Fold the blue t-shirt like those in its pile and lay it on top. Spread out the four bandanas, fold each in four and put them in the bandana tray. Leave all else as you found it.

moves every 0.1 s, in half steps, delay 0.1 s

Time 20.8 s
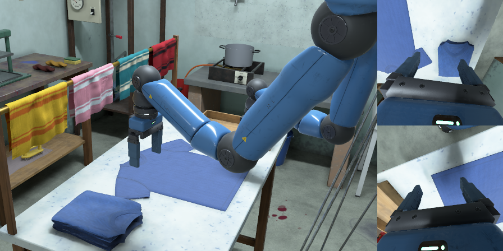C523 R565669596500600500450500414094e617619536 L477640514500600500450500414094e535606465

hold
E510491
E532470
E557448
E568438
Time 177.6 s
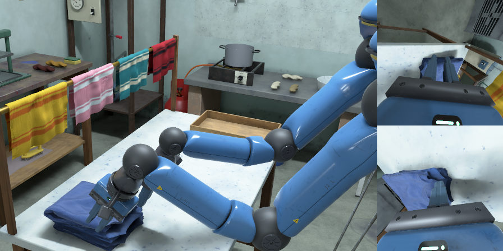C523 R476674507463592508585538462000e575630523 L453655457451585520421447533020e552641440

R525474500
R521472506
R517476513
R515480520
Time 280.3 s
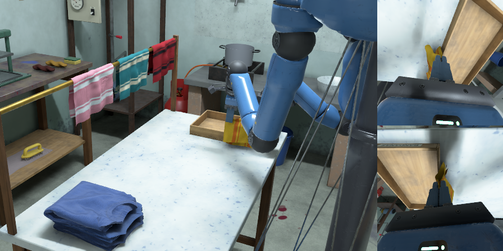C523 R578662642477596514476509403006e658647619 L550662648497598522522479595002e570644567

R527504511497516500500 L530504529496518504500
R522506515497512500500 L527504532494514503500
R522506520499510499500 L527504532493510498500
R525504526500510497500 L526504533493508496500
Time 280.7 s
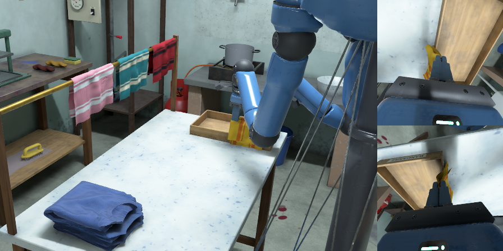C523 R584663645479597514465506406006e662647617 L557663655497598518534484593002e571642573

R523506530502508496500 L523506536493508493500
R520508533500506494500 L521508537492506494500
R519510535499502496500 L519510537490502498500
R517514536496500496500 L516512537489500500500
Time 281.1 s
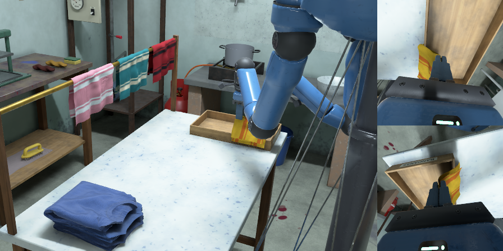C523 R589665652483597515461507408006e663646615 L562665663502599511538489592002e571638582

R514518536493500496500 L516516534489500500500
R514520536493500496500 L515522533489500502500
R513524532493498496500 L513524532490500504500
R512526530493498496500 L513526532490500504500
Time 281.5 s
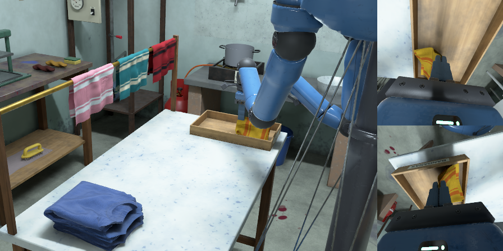C523 R592669660486599510461503408006e660647614 L565669670501600502538498593002e572632591

R512528527490500495500 L510528529491500503500
R512532527487500495500 L509530527493500504500
R511532526487498498500 L511532526491500505500
R509532524486498500500 L511532526489500505500
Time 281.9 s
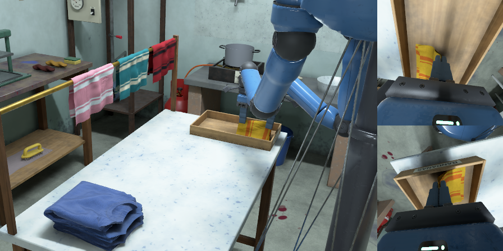C523 R595676666489599501462496407006e656647615 L568676677498600494538506592002e573626600

R509530522486500502500 L511528523489500505500
R508524520486500502500 L509524519489502505500
R507518513490498501500 L505518514490502504500
R504512507493498501500 L503512509494500503500
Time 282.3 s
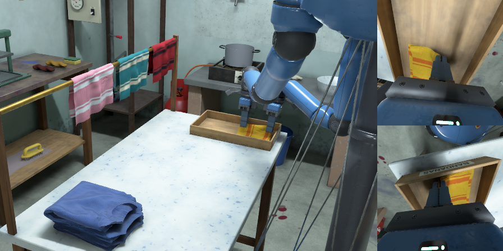C523 R596682671488599490463486408006e653647617 L570683682494599485538517591002e575617610

R501506504 L503506503496500501500
L500500500499500501500
hold
hold
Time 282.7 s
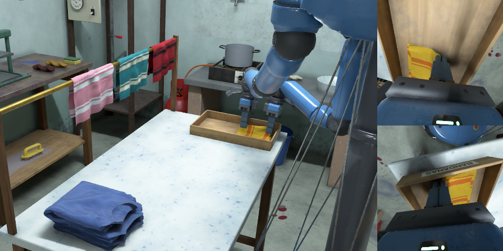C523 R597684672487598487464483408006e652647618 L570684682493598482537519591002e575611614

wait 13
R500500500500500500510 L500500500500500500514
hold
R500500500500500500516 L500500500500500500520
R503500503501500499500 L503500503503500497500
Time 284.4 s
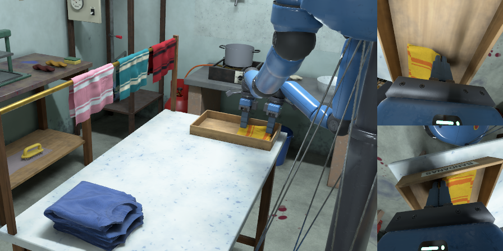C523 R597684671487598487464484408009e652647618 L570684682493598482537519591002e575611614

R504498507506502497500 L504498507507500496500
R505500511509502495500 L504500510510500496500
R505502514507500493500 L507500516513500496500
R507502519510500490500 L508502520514500495500
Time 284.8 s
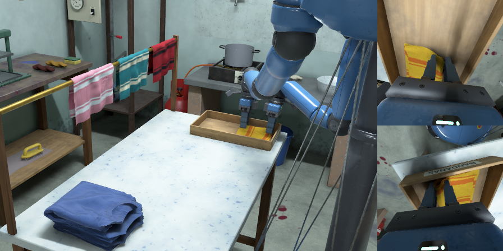C523 R598684673490599491463488408022e652647618 L571684684495599487538514592022e575614612

R511500523512500489500 L509502524516500493500
R509500524510500490500 L509502524513500493500
R509498522509500492500 L509498522510500496500
R505488514509500497500 L505488514509500497500
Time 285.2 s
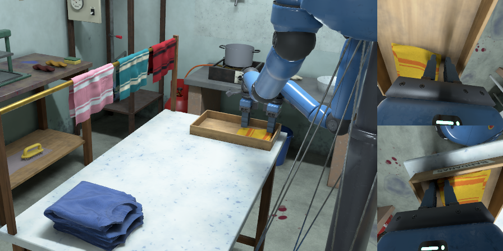C523 R600684678498600499462498407022e650647620 L573684689500600498538502592022e575615611

R504478507507500502500 L504478507509500497500
R501476501508500503500 L500476500507500496500
R500478497510500502503 L497478497507498496503
R499474496514498503500 L493474496510496496500
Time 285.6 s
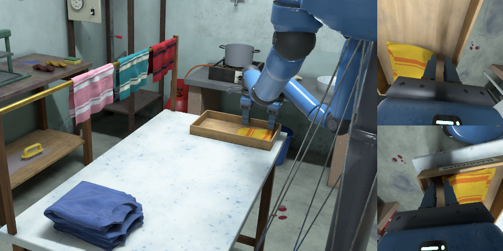C523 R600681680497600505462503407022e651647619 L573681691502600504538496592022e575618609

R497466494518498505500 L490468493511496495500
R496464493518496505500 L486464488514494495500
R493466490517492503505 L479466484514490495505
R490468487517490503500 L471468478514488495500
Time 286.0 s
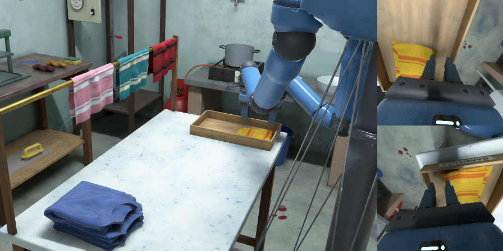C523 R600674679494598517464514408025e655647616 L571674689505599513534486593025e573624602

R486470485517486503500 L463470472517486495500
R481474482514484500500 L454474466516482496500
R475476482511482500500 L450478462516480496500
R475480482508482500500 L450482462514480498500
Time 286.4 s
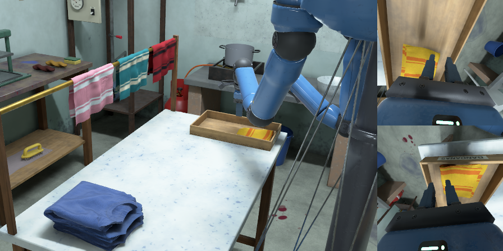C523 R596666675489595529475526407027e658647614 L562666682506596528521471594027e569634588

R478488482507482499503 L452488463511482498503
R481492485504486499500 L460492472509486497500
R488494490503490500500 L472496479506490500500
R493498496 L486498488503494500500
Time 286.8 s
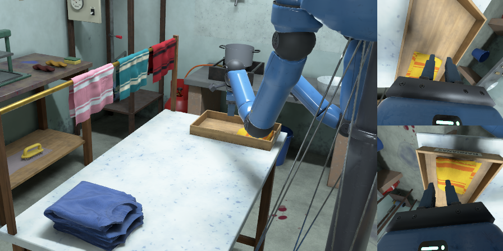C523 R591664671486594532486530406027e659647615 L552664675504593537509463593030e567638580

R499500499
hold
hold
hold
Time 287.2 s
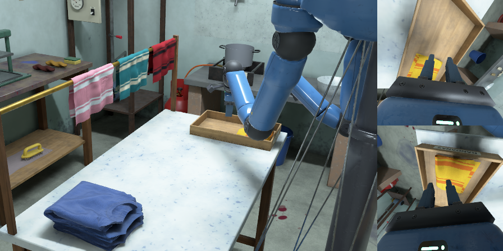C523 R591664671486594532487531406030e659647615 L551664674503593538507462592030e567638580

L500500500
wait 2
B500502502
B498509508
B496519518
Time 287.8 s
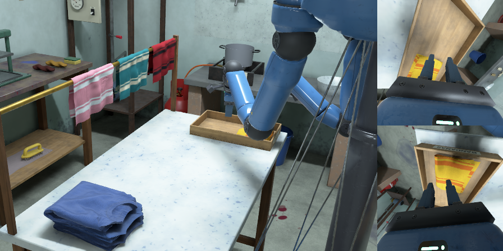C523 R590664671485594532488530406030e658647615 L550664673503593537507463593030e567638580

R497498494501500499500 B494530527
R495496491 B492538534
B490544540
B489548544
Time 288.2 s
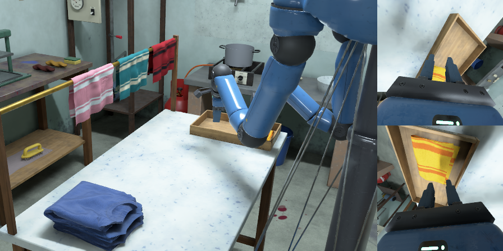C523 R573664654483594531496531405030e648647606 L533664653500593537498463593030e560638564

B488551547
B488551547
B489549545
B490545542
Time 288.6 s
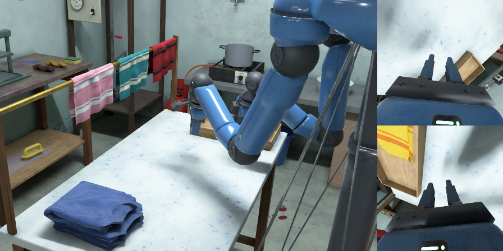C523 R550664625479594528510531405030e632647589 L511664618494593537485462591030e550638534

B491539537
B493532530
B495523522
B497513513
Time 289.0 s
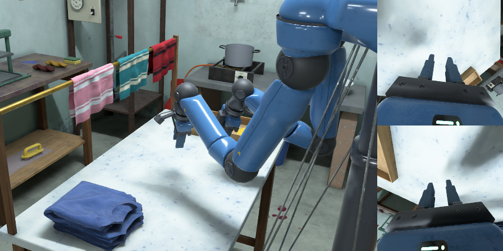C523 R536663601476593526520531407030e620647573 L498663590491593537475462589030e545638509

hold
hold
R494498507502496504500 L496498502505498502500 B500500500
R486492502504492509500 L489494494511498506500
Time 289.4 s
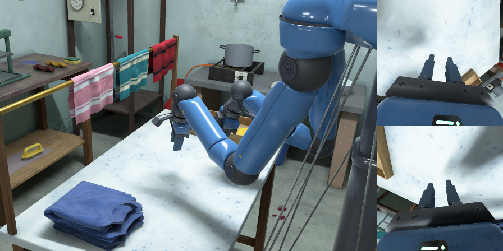C523 R535664599475593526522531407030e618647570 L496663587489592537474462589030e545638505

R478488498505488513500 L481490486517496510500
R471484499507484517500 L476486484522494512500
R467482503509480522500 L472484484526492515500
R462482507510478524503 L468484485527492517503
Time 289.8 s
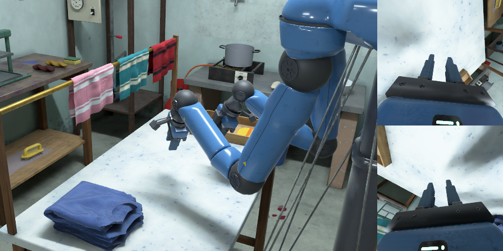C523 R528660599459587526529540413030e621646569 L491661583479583551474445579030e549642496

R459482506512478523500 L468482485526492515500
R460480503512480523500 L467482483526490515500
R460480503512482523500 L466482481526490515500
R460480503514482524500 L466484481524490516500
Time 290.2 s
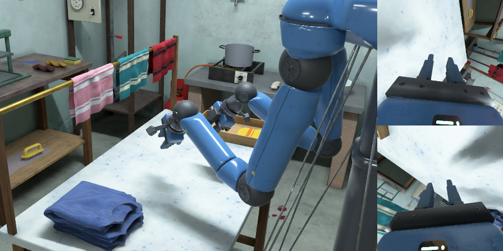C523 R520657600443578526533551421033e623646568 L484657581467571563476429567033e552645489

R460482502514482522500 L467484483521490515500
R462482503514482522503 L470484484521490515503
R460482503515484522500 L468484485521490515500
R462484503515486522500 L470486484519490514500
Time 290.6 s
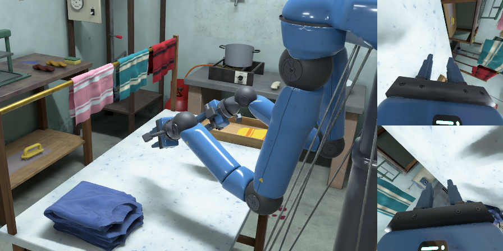C523 R510652601426562525533567433036e625646567 L476653576454552571482415550036e558646481

R462482503515486522500 L470486484519490514500
R462482503515488520500 L470486484519490514500
R461482501515488520500 L470486484517490515500
R463484500515490522503 L470486486517490515503
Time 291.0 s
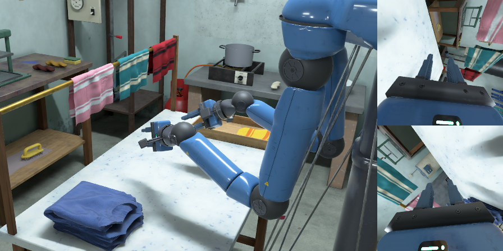C523 R502649601416549523529577443036e625646567 L470650573444539574487409538036e560647479

R465486499515490522500 L472486485519490514500
R465486499517490521500 L472486485517490515500
R463484500517492519500 L472488485517490515500
R463484500515494520500 L473488487517490515500
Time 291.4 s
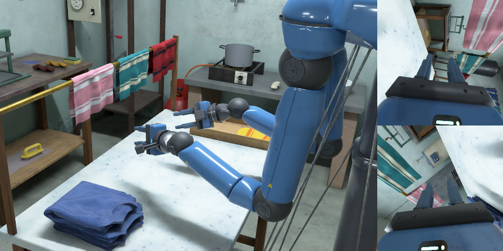C523 R493645601407530522518588457039e623646568 L463647570435520573496403523039e562647476

R465486499515494522500 L471488488515488515500
R467486499515496522500 L471488488514488514500
R465486499515496520500 L473488487516488513500
R465486499517496519500 L475488487517488515500
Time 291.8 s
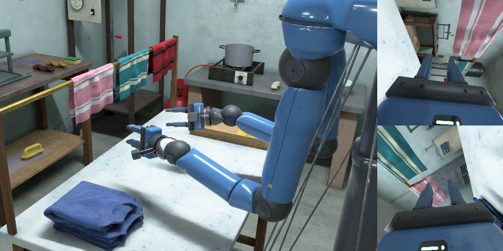C523 R486642601403514521506594467039e620647569 L457645568428506569504401513039e562647477

R467486499517498519500 L473488487515490515500
R466486497515500520500 L473488487512490514500
R466488497515500520500 L473490487514488514500
R464486497515502520500 L473490487514488514500
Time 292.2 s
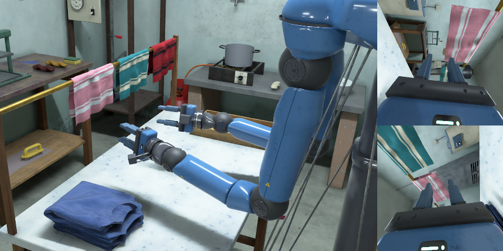C523 R478639601402496520492597479039e614647570 L451642565422490562514401503039e560647478

R464488497514502518500 L475490487512488514500
R466488497514504518500 L476490488512486514500
R468488496514506518500 L476492488512486514500
R468488496514506518500 L474490489512486514500
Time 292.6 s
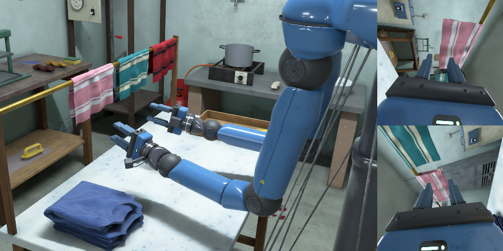C523 R469636600405478522476597492039e604647573 L445640562418474551527404494039e555646482

R468488496512508519500 L476490488512486512500
R467488494511508517500 L476490490512486512500
R468490496512510514500 L476492490512486512500
R468488496512510514500 L476492490512486512500
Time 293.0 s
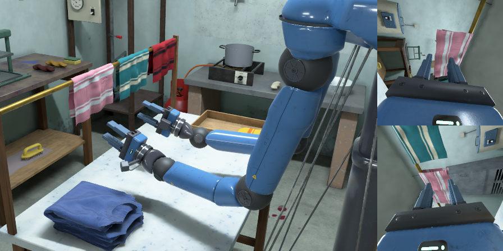C523 R463634599410465524464593502039e596647574 L440638560417463541536407489039e551645485

R467488494511512515500 L476492490510486513500
R470490495511514515500 L479492491509484511500
R472492494510512513500 L479492491508484510500
R476492495508510510500 L482494494506488508500
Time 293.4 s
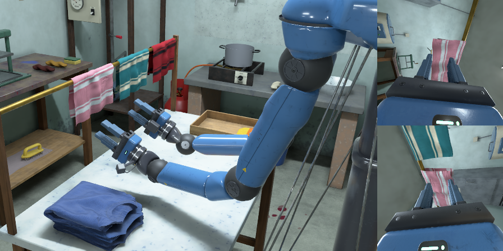C523 R456632598417452529454588513039e584644574 L435637558417452528546412487039e544642491

R483494496507510506500 L490494496505492507500
R490496498503508503500 L494496496504494505500
R495496498
L500498500500498500500
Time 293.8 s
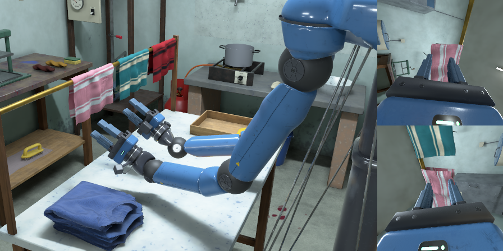C523 R452631598421448532452585520039e576642574 L433636557418447521551415487039e539640496

hold
hold
hold
R500500500501500502500
L499500498
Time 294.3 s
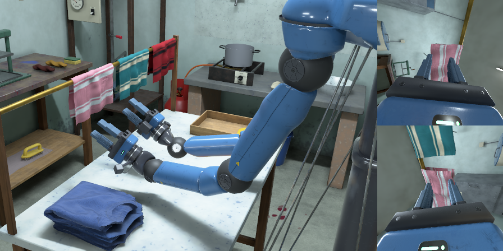C523 R452631598421448532452585520039e576641574 L433636557417448521551415487039e539640496

hold
L499498498
hold
hold
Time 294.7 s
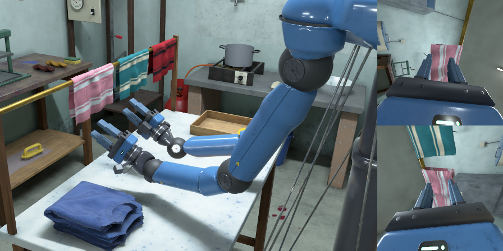C523 R452631598422447532451585520039e576641574 L433635556417448521551415487039e539640496

hold
R496498502 L496500502501500502500
R491498504 L490498502501502502500
R483500507501502502500 L484496502501504502500
R480500508502504504500 L479494502502504504500
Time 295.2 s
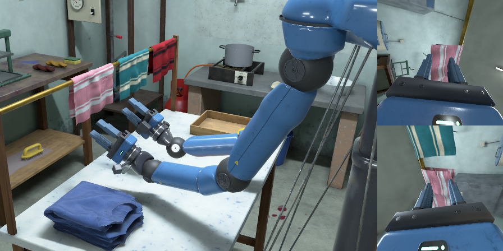C523 R451630598422447532451585520039e574641574 L432635557418447521551415487039e538639496

R476498510502504504500 L474492504
R472498511501504502500 L470492506499502503500
R470496512501502502500 L471494508501502502500
R470496512 L471494508
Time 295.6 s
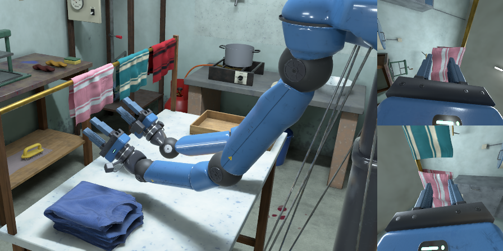C523 R446630600424445534450583522039e566637575 L426634558420445523553417485039e532636499

R471496514 L469492509
R471494514 L469492509
R480488508 L479490507
R491486504 L491488504
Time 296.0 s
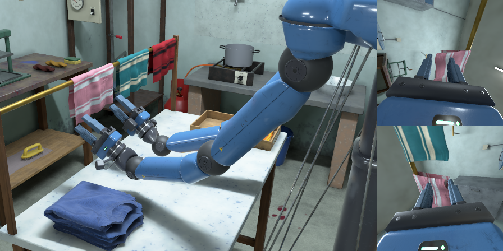C523 R439629603424444534449583523039e557632576 L419633560420444523553417484039e524630504

R498484501 L498486501
R502484499 L502484499
hold
hold
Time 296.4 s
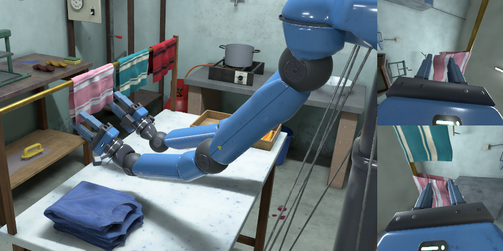C523 R438626604424444534449583523039e557631577 L418630560420445523553417484039e524630504

hold
hold
hold
R502498499500500500497 L500496500500500500497
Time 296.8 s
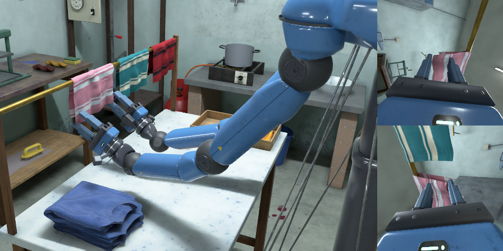C523 R438626604424444534449583523039e557632577 L418630560420445523553417484039e524630503

R500496500 L498496501
L496498500
R496498502 L496498500500500500478
R496500502500500500480 L496500502
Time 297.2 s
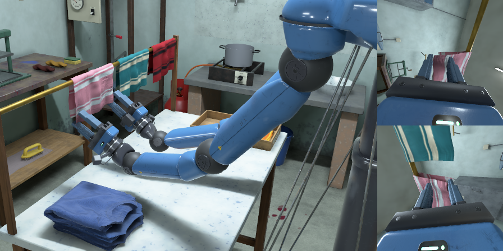C523 R438626604424445534449583523036e557632577 L417629560420445523553417484036e524630504

R498500501500500500472 L496500502500500500490
L498500501500500500492
R499500503500500500492 L500502500498500501488
R498502501 L500504500
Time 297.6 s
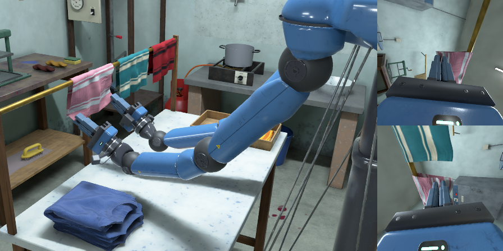C523 R437626604424445534449583523007e557631577 L416629560420445523553417484007e523629504

R500504500
R500504500 L498502501
L500502500
R500500500
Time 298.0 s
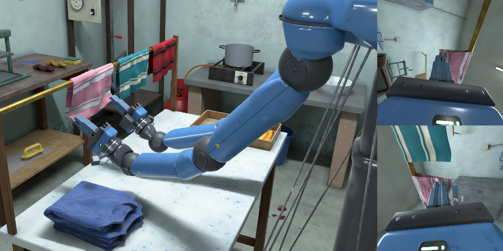C523 R437627604424445534449583523002e556631577 L416630561420445523553417485002e522628505

hold
L500500500
hold
hold
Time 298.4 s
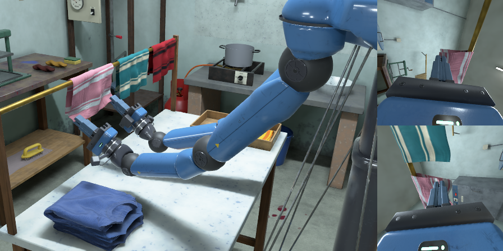C523 R437627604424445534449583523002e556630577 L416630561420445523553417485002e522628505

R500500500
L502498499
R506496498500498500500 L507496497500504500500
R515492494501492497500 L515492494500508500500
R524488490502488495500 L524486490499512498500
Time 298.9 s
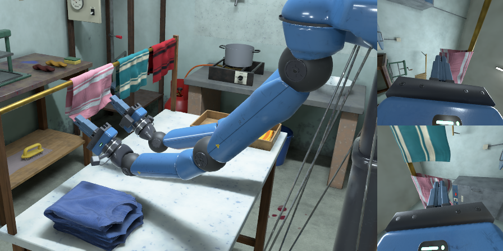C523 R437627604424445534449583522002e556631577 L417630560420445524553417484002e523629504

R531484487501486493500 L531480487497514497500
R537482485502484488500 L539478484493516494500
R543480484503484486500 L545476483490516491500
R545480483502486484500 L546476481486514488500
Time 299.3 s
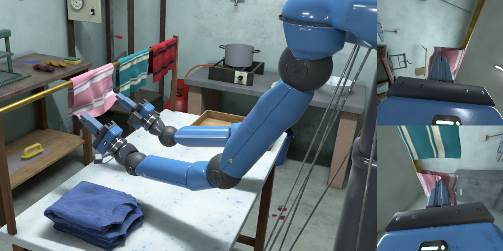C523 R443624601417450525453586518002e570639577 L423627558422448534548415482002e534638495

R545482483501488480500 L546476481486512486500
R543482484500492478500 L547478483486508486500
R541484485501494480500 L545480483487506484500
R533488486502496484500 L533486486490504487500
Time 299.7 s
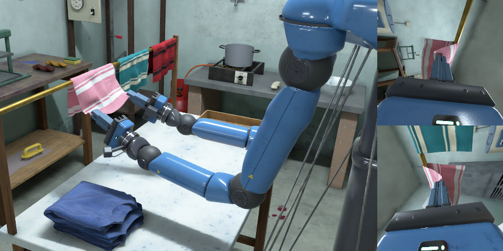C523 R453620598409463517465592515002e586645575 L433622554420461546538408487002e548645484

R523492493499498487500 L522490491492502490500
R518494497498500490500 L517494495492500492500
R516496498501500491500 L518494497495502493500
R518494492500498489500 L522494495494502492500
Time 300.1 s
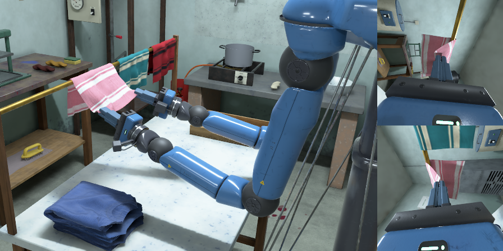C523 R460618596405473515475596514002e593646574 L440619551418471550530405494002e555646480

R531490485498498484500 L532488489490498487500
R542488482497500477500 L542486482488496481500
R548488485496504476500 L548484480487496479500
R548488486495506476500 L552486485488496477500
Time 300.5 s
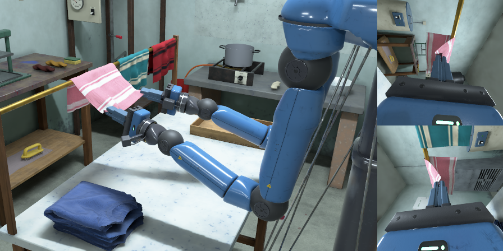C523 R466616593402485515487598513002e600647573 L446617549416483551520402500002e561647476

R549490488493508477500 L550488486488494477500
R550492490493510477500 L548488486491494478500
R548490491491510478500 L548488486493492477500
R550490490489512479500 L552490485493492477500
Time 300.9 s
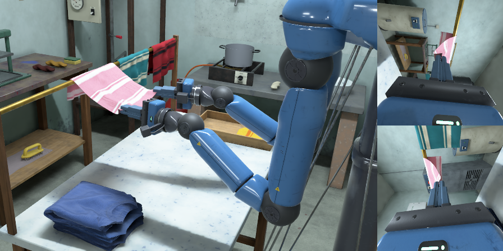C523 R477614591402504522505599508002e606647572 L458614545413502548502400509002e566647473

R553492491489514479500 L553492487495490476500
R553494491488514481500 L552492489495490476500
R547496493487514484500 L548492491497490477500
R539498495488514486500 L540494492499492481500
